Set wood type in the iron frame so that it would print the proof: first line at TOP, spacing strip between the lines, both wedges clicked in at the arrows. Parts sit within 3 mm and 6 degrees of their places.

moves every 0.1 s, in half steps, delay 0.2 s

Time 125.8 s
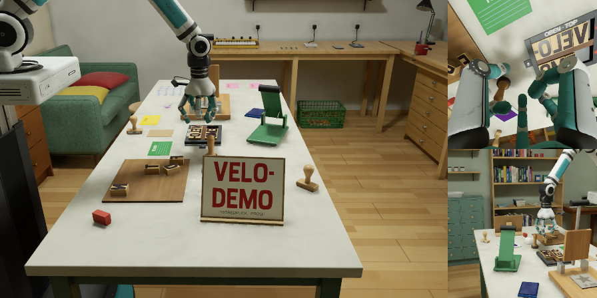C524 R478610559501600500595499530048t500453646i525492609m514519646r486520646l475492608e411471542

R456498388500474500500
R458502389497478501500
R461514397497480501500
R466528410500484500500
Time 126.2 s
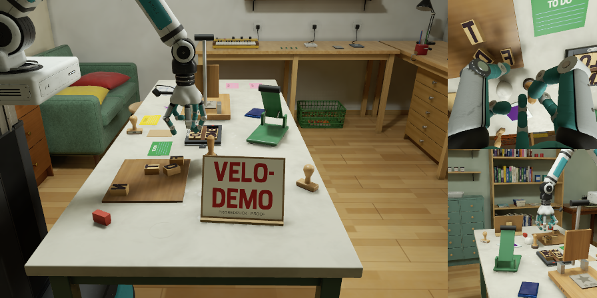C524 R468610534501600500587499549048t500453646i525492609m514519646r486520646l475492608e407466530

R474546433500490500500
R480558455498494499500
R490548478498496499500
R495530491
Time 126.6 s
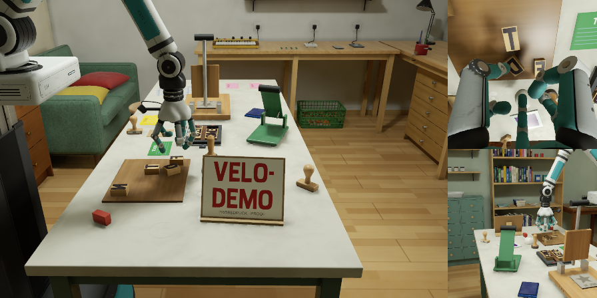C524 R463620519501600501582499557048t500453646i525492609m514519646r486520646l475492608e411469522

hold
R498502499
hold
hold
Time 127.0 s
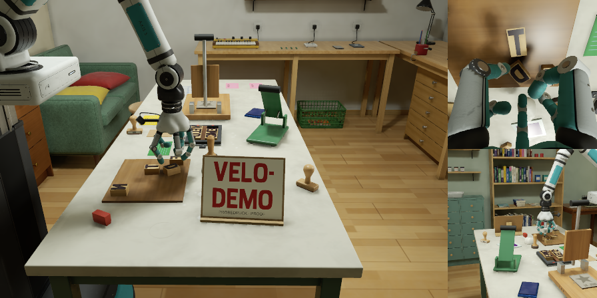C524 R462624518501600500582499557048t500453646i525492609m514519646r486520646l475492608e413472521

R498498499
hold
hold
R497498501
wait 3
Rt500494500m499499500r501498500
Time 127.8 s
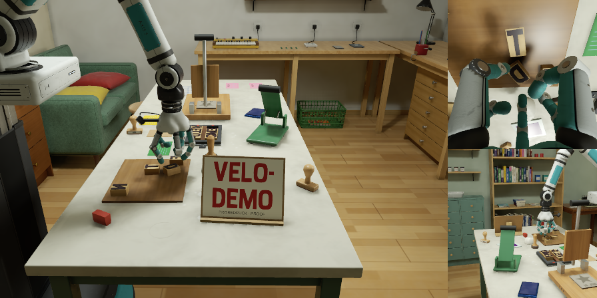C524 R462624518501600500582499557048t500453646i525492609m514519646r486520646l475492608e413472521

hold
hold
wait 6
R499510497499500502500
R501524498
